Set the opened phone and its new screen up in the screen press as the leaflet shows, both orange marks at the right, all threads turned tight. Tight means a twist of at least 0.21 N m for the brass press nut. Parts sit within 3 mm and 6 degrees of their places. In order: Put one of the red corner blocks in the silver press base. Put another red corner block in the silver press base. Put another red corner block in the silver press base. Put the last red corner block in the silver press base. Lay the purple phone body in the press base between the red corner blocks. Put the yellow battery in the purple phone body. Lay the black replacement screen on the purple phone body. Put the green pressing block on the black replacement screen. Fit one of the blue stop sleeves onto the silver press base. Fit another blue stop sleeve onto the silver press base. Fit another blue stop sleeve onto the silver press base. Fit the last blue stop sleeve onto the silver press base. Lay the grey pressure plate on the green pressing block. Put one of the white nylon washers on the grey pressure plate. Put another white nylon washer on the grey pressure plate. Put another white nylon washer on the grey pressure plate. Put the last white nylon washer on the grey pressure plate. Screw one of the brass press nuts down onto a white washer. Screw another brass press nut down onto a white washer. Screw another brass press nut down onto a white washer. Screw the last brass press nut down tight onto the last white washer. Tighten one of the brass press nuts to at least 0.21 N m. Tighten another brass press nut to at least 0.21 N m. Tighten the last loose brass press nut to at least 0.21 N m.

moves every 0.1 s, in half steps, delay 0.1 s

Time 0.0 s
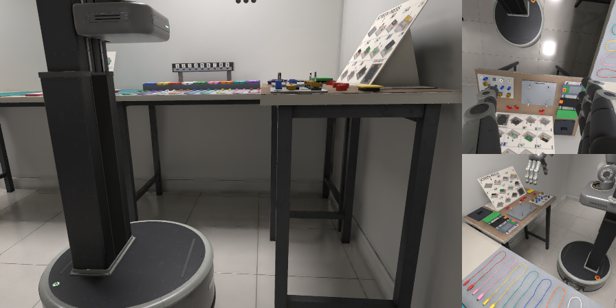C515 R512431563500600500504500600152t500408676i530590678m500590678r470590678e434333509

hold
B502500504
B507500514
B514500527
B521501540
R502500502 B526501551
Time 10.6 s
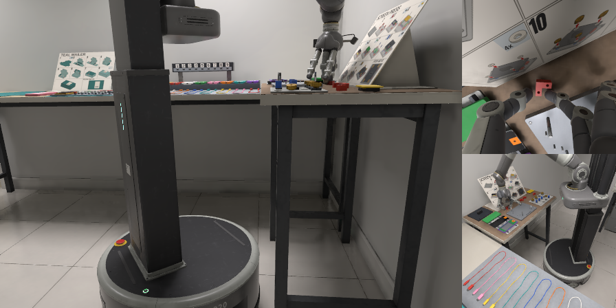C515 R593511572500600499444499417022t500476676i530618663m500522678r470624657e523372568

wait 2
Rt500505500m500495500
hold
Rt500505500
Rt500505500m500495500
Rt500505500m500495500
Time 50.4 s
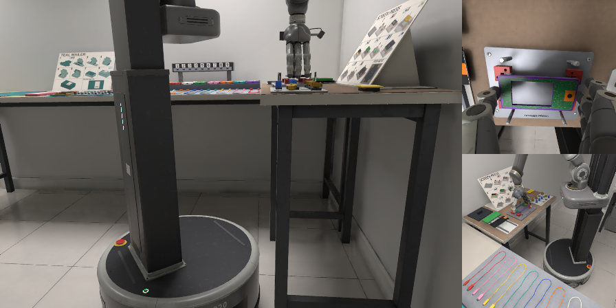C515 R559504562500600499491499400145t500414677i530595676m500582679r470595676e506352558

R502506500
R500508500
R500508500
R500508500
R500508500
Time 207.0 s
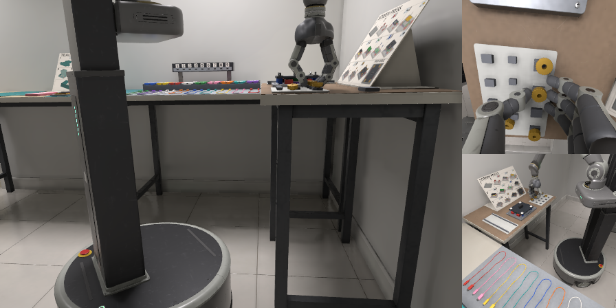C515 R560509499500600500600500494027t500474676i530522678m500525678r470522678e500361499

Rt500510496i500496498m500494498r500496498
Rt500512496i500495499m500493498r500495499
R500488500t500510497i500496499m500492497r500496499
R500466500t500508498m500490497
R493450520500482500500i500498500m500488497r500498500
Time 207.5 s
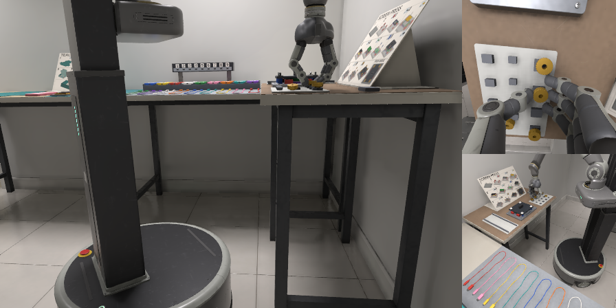C515 R560508499500600500600500494025t500479674i530518677m500526679r470518677e500360499

R481444553500452500500
R471452584498426500500m500487497
R464470606498408500500t500508498i500499500r500499500
R459482616500400502500
R459486618500396502500
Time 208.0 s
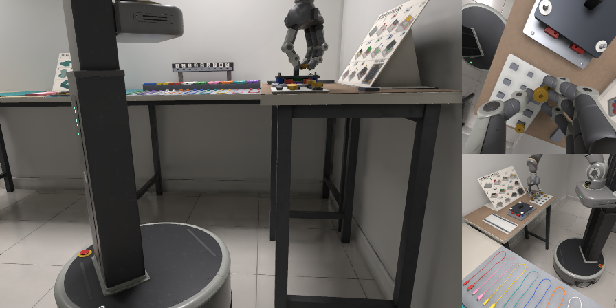C515 R554496516501600500589499545024t500479675i530516677m500526679r470516677e490352503

R461488614500398500500i500499500m500486496r500499500
R462492610500404500500
R469504588500424502500
R481520553502454502500
R493522524502478500500t500507498
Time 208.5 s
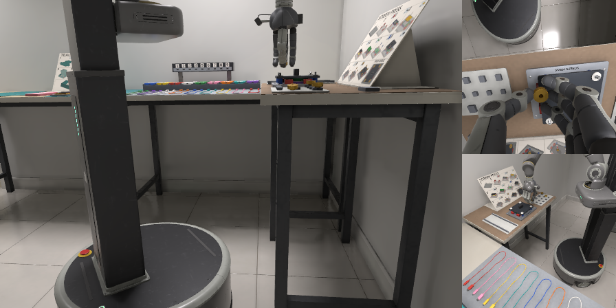C515 R543494546500600499519501598024t500479675i530515676m500526679r470515677e489351510

R498512506
hold
Rt500507498m500487496
hold
Rt500506498r500501500
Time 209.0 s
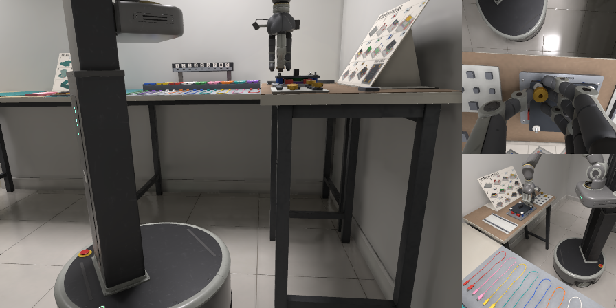C515 R542497549500600500509500600024t500478676i530515676m500526679r470515677e491352511

Ri500501500m500488496
hold
hold
R500502498
R498506496502500500500
R498508494
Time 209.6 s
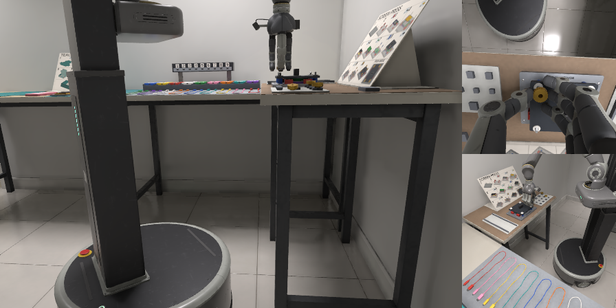C515 R543497549500600500509500600024t500478676i530516677m500525679r470516677e491352511

R500506496t500508498i500499500m500487496r500499500
R500506500
R500508500
R500508500
R500508500t500506498m500489497r500501500
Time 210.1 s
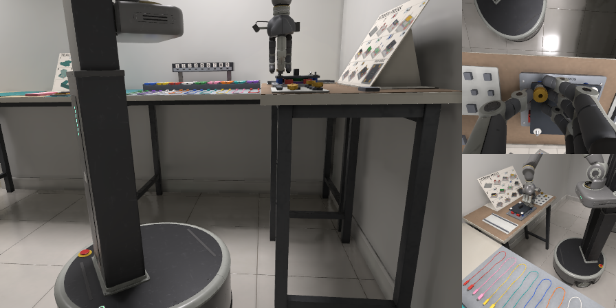C515 R542499548500600501509499600024t500478676i530515676m500525679r470515677e492353510

R500506500i500501500m500490497
Rt500505498
hold
Rm500489497
Rt500507498
R500500500500508500500m500489497
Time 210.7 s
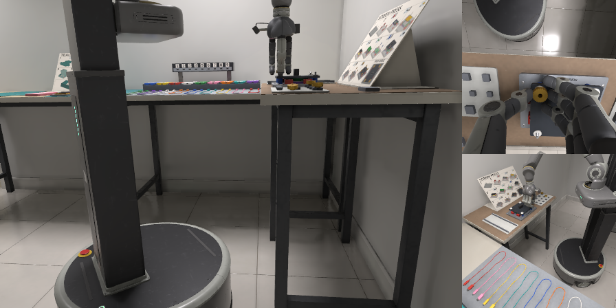C515 R542500548500600501509499600024t500477676i530516677m500525679r470516677e493354510

R500502500500522500500t500508497i500499500r500499500
R498502500500550500500m500488497
R498500502500584500500
R498502502500606502500
R498502502500612502500e490498533
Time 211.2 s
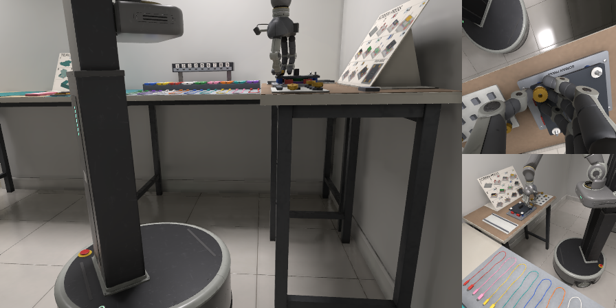C515 R542500548501600501556499583024t500478676i530515676m500525679r470515677e491353514

R500500504500612500500
R500500504500612500500
R500502504500612502500
R502502504500612502500
R502500504500610500500
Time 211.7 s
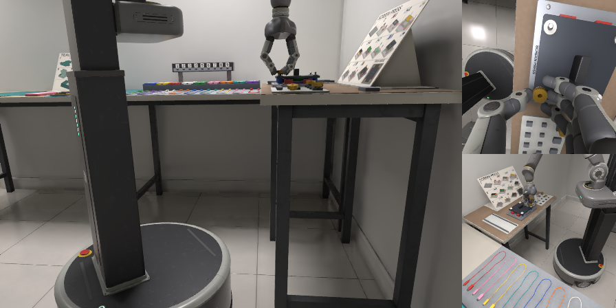C515 R542500549500600501599500489024t500477676i530515676m500524679r470515677e487352524

R502502504500610500500
R502502502500612500500
R504502502500612500500
R504502502500612500500
R504502502500612500500e490508535
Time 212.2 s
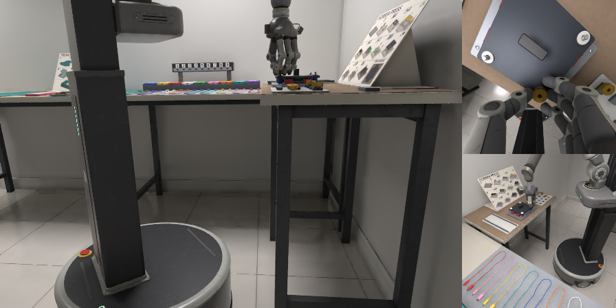C515 R542500549500600500537500407024t500477676i530515676m500524679r470515677e483353536

R504502500500612500500
R504502500500610500500t500507498m500490497
R504502500500610500500m500489496
R504502498500612500500
R504502498500612500500
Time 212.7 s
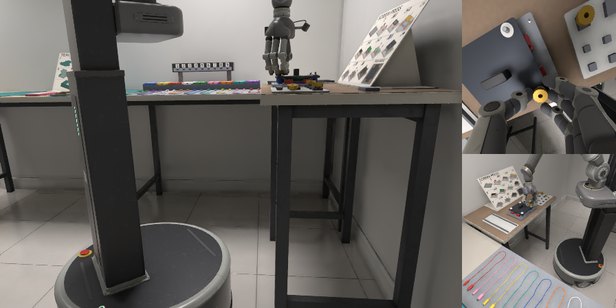C515 R543500549500600500435500424024t500478676i530515676m500525679r470515677e479355547

R502502498500612500500
R502502496500610500500
R500502496500610500500e483524543
R500502498500586500500
R500502498500540500500
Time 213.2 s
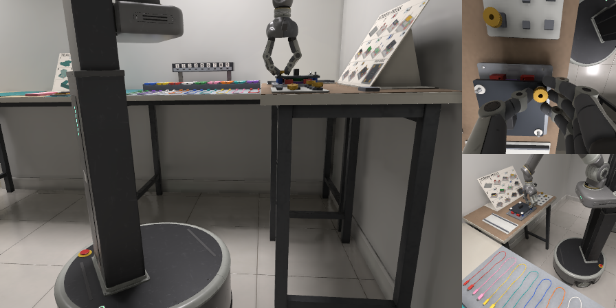C515 R543500549500600500402500518024t500478676i530515676m500526678r470515677e475361560

hold
hold
Rt500504499m500490498
R498500500500496500500t500502499m500497499e493504510
R498498502500484500500t500499500i500501500m500501500r500501500e491506514
R496498502500466500500t500498500i500503500m500502500r500503500
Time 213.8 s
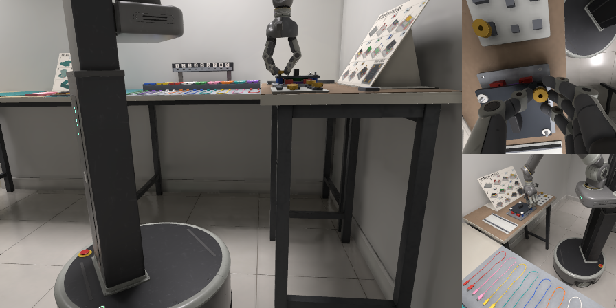C515 R543500549500600500404500527025t500478676i530515676m500526679r470515677e473363563

R496498500500434500500t500497500i500504500m500504500r500504500
R496500500500404500500t500497500i500505500m500505500r500505500
R498500500500392500500t500493500i500510501m500505500r500511501
R500498500500390500500t500493499i500510501m500501499r500510501
R502498500500390500500m500499499
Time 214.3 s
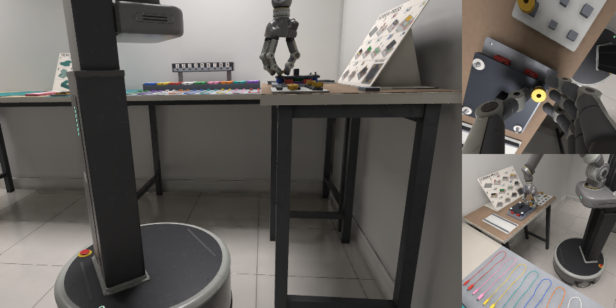C515 R542500549500600500409500458036t500472676i530521677m500531679r470521677e475359556

R502500498500390500500t500498500i500504501m500498500r500504501
R500500500500390500500
R500500500500390500500t500501500
R502498500502392500500
R502500500502392500500e521490449
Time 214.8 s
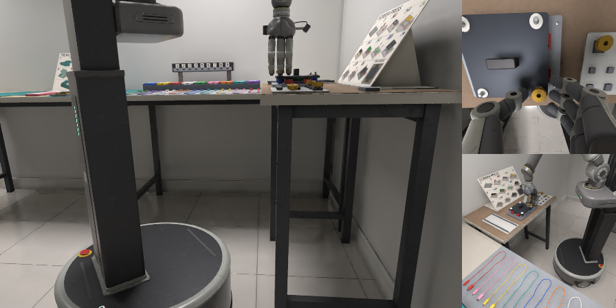C515 R543500549500600499493499400039t500467676i530529678m500530678r470529678e480354544

R502500500500390500500
R500500500500390500500
R500500500500392500500
R500500500500392500500
R500498500500390500500
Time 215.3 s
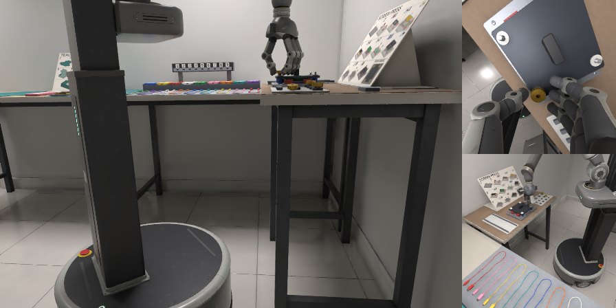C515 R543500549500600500584500446039t500468676i530529678m500530678r470529678e485353532

R500498500500390500500
R500500500500390502500
R500502500500390502500
R500500502500390500500
R498500502500392500500
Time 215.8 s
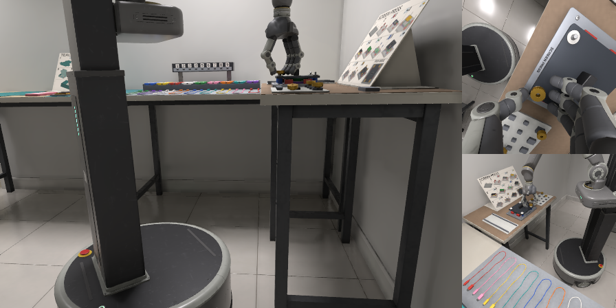C515 R543500549500600500588500548039t500468676i530529678m500530678r470529678e489353522

R498500500500392500500
R500500500500390500500
R500500500500390500500
R498500500500390500500
R498500500500390500500
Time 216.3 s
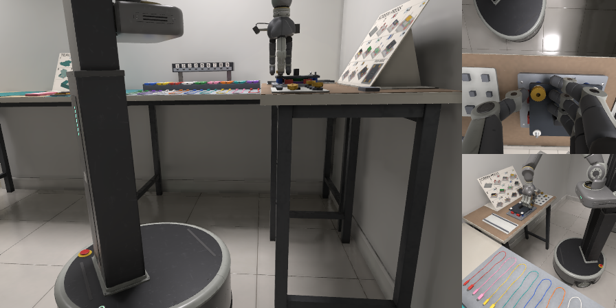C515 R543500549500600500500500600039t500468676i530529678m500530678r470529678e492354513

R500500498500392500500
R500500498500392500500
R500500500500390500500
R498500500498392500500
R500502500498394500500
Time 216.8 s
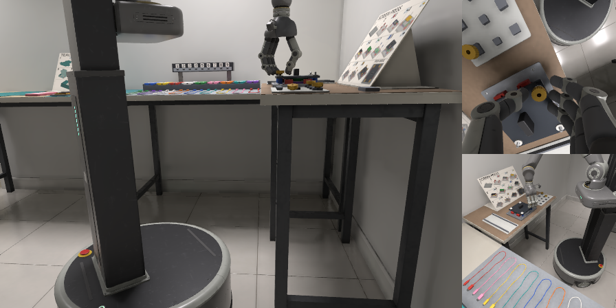C515 R542500549500600500413500549039t500468676i530529678m500530678r470529678e496356503

R500502500500396500500e518520459
R500504500500398500500e526532439
R500504498500432500500
R500500498500476500500e507512478
R498498502500496500500
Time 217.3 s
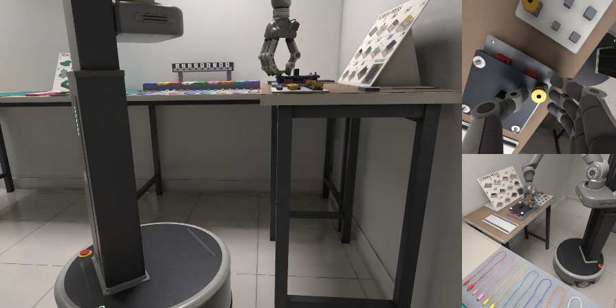C515 R543501549500600500408500461039t500468676i530529678m500530678r470529678e501362492

hold
Rt500502500i500497500m500497500r500497500
Rt500511500i500495500m500489500r500495500
R500500500500502500500i500495500m500494500r500495500
Rt500505500i500495500m500494500r500495500
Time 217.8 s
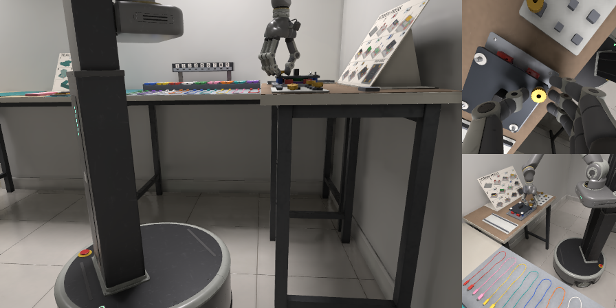C515 R542501549500600500409500459033t500470676i530527678m500526678r470527678e501363490

R500500500500504500500t500499500i500495500m500499499r500495500
R500502500500518500500t500503499i500499500m500497499r500499500
R500502500500534500500t500512496i500496498m500493497r500496498
R500500500500560500500t500520493i500493497m500490497r500493497
R500500500500588500500t500520492i500493497m500488496r500492497
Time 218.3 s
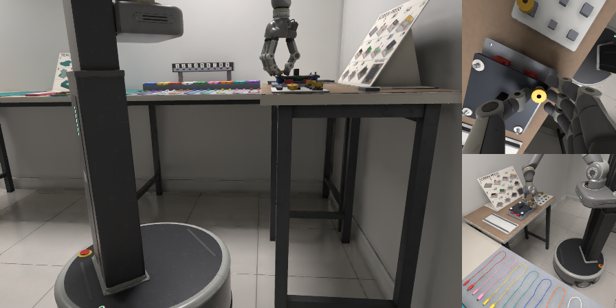C515 R542501549500600500404500473025t500475676i530521678m500524678r470521678e501362492

R498500502500602500500t500518493m500487496
R496498502500606500500t500515494i500498500
R496498502500606500500t500514495r500500501
R496498504502608500500t500513496i500500501
R498498504502610500500m500487497r500501501
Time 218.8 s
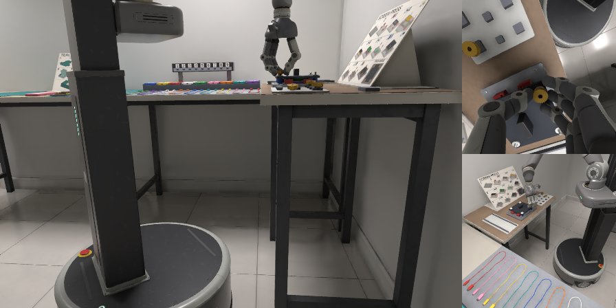C515 R543501549500600499421500562024t500478675i530514675m500525678r470514675e498358500

R498498504500610500500t500512496i500501500m500488497r500501500
R500500506500610500500t500511496i500502500r500502500
R502500506500610500500t500510496m500489497
R502500506500610500500t500509497i500502501r500502501
R502500504500610500500m500490498
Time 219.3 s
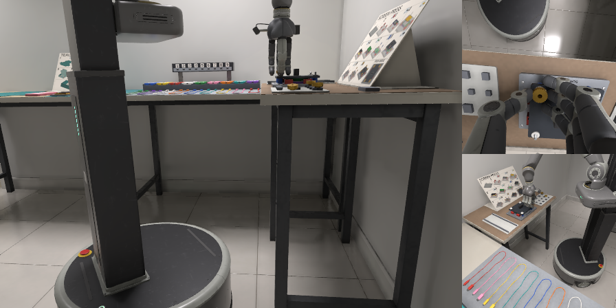C515 R542501548500600500516500599024t500477676i530516676m500524679r470516676e494355509

R504500504500610500500t500510496m500491497r500501500
R504500504500610500500t500511496e488494531
R504500502500610498500
R504500502500610498500
R504500502500610500500
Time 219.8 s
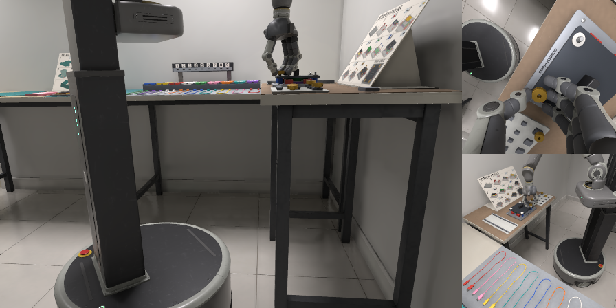C515 R542501549500600500594500534024t500476676i530517677m500523678r470517676e491353519

R504500500500610500500t500513496r500499500
R504500500500610500500i500499500
R504500500500612500500m500491498
R504500498500610500500
R504500498498610500500e486502533
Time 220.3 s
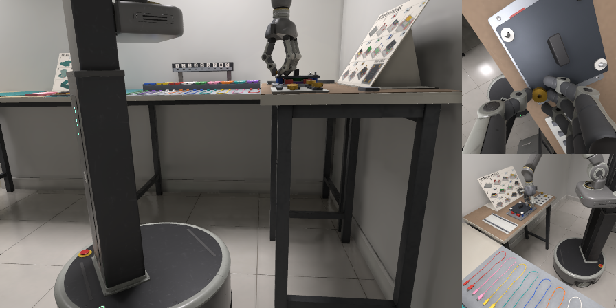C515 R542501549500600500575501434024t500477676i530517677m500524678r470517676e487353529

R504500496498610500500t500511496m500490497
R502500496500612498500t500510496i500501500r500501500
R500500496500610498500t500509497
R500500496500610500500m500491497
R500500496500610502500i500501500
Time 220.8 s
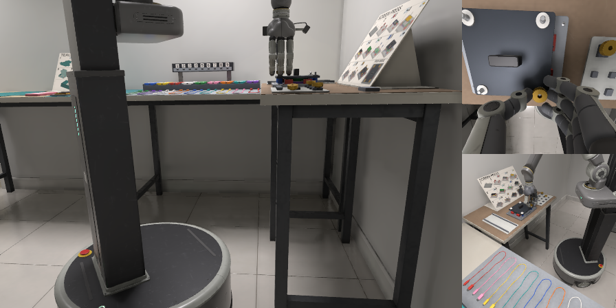C515 R542501549500600500479500402024t500477676i530517677m500524679r470517676e482354539

R498500498500612500500m500490497
R498502498500612500500t500510496
R498502498500610500500e483516543
R498502500500610500500
R496500500500610500500t500510496i500499499m500490497
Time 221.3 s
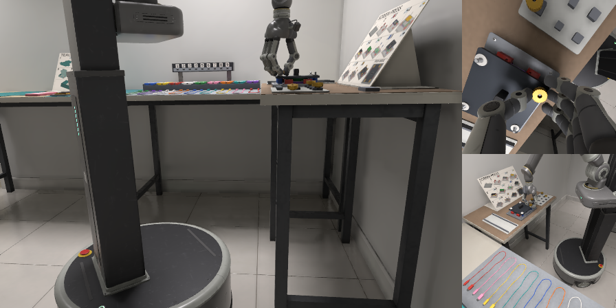C515 R543501549500600500404500471024t500477676i530518677m500524679r470517676e478357551

R496500500500580502500t500511496m500489497r500499500
R498500502500534502500
Rt500512496i500499500
R496500502500500500500t500512496m500488497r500499500
hold
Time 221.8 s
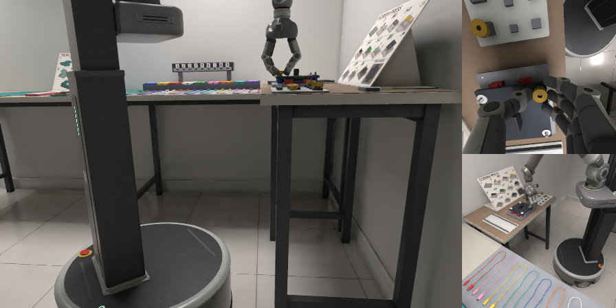C515 R543501549500600500404500528024t500477676i530517676m500524679r470517676e475361559

R500500500500500500500
hold
hold
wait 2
R496500502500498500500t500506498m500493498
R496500502500496500500t500501500m500499500e493504510
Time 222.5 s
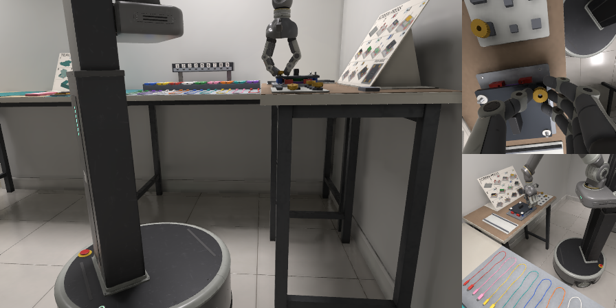C515 R543501549500600500404500529024t500478676i530516676m500525679r470516676e475361559

R496498502500484500500t500499500i500502500m500501500r500502500e496500504
R496498502500466500500t500498500i500503500m500503500r500503500
R498498500500432500500t500498499i500505500m500505500r500505500
R500498500500402500500t500494499i500508501m500507500r500509501
R500498500500392500500t500494499i500509501m500503499r500509501
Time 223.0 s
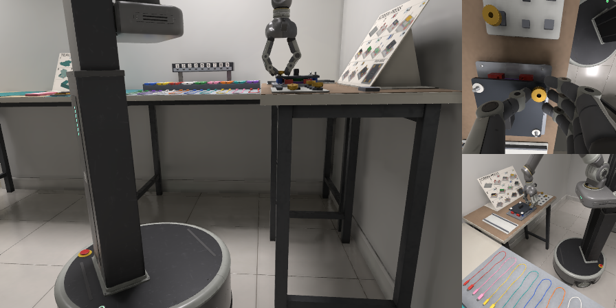C515 R542501549500600500400500499031t500473676i530519676m500527679r470519676e475359557

R500498498500390500500i500507501r500507501
R500500498500390500500t500498500i500505501m500499499r500505501
R502500498500390500500i500503501
R502498500500390500500e519486451
R502498500500390500500
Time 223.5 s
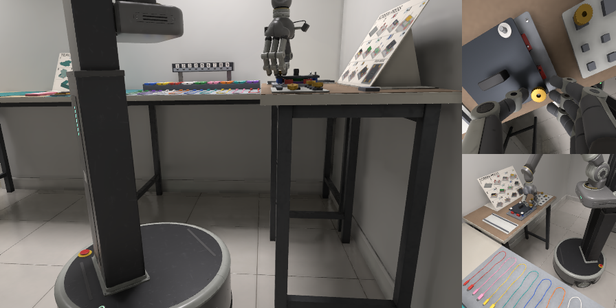C515 R542501549500600500452500412039t500468676i530528677m500530678r470529678e480355545

R500500500500392500500
R500500500502390500500
R500500500502390500500
R502500500500392500500
R502500500500390500500
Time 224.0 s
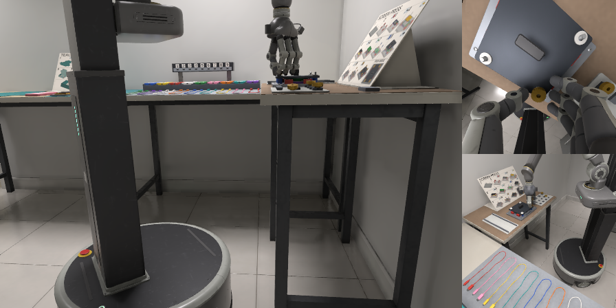C515 R543500549500600500554500416039t500468676i530529678m500530678r470529678e485353533

R500498502500390500500
R500498500500392500500
R500500500500392500500
R500500500500390500500
R500500500500390502500
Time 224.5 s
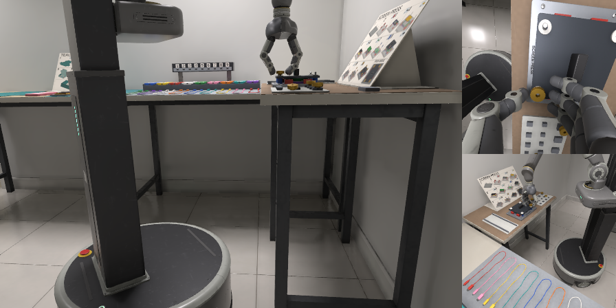C515 R543500549501600500600499507039t500468676i530529678m500530678r470529678e488352523

R500500500500390502500
R500500500500390500500
R498500500500390500500e514508461
R498500500500390500500
R500500500500392500500
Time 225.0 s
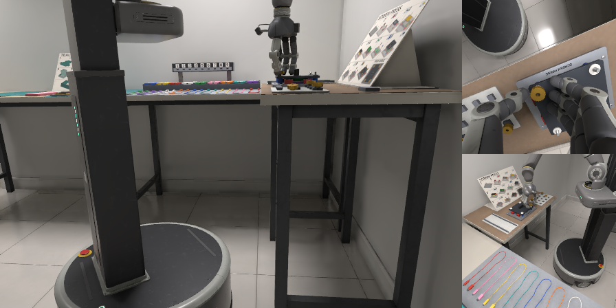C515 R543500549500600500541500591039t500468676i530529678m500530678r470529678e492354513

R498500500500392500500
R498500500500390500500
R498500500500390500500
R500500500500392500500
R500500500500394500500
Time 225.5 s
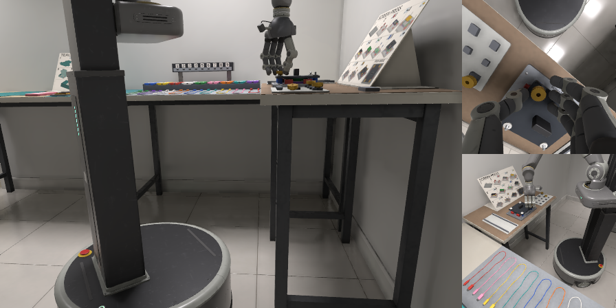C515 R542500549500600500440500580039t500468676i530529678m500530678r470529678e496356504

R500500500500396500500
R500500500500396500500
R500502498500396500500e516518465
R500504498500396500500e523532445
R500504500500428500500e521532449
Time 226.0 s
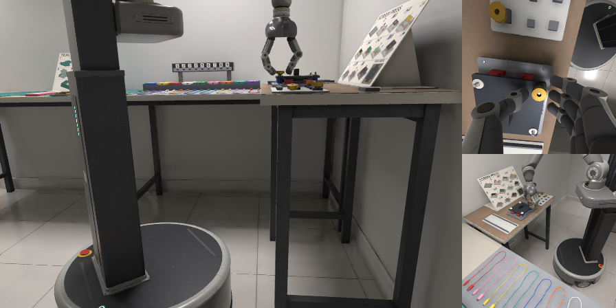C515 R542500549500600500400500491039t500468676i530529678m500530678r470529678e500361494

R500502500500472500500
hold
hold
Rt500501500i500499500m500498500r500499500
Rt500509500i500491500m500490500r500491500
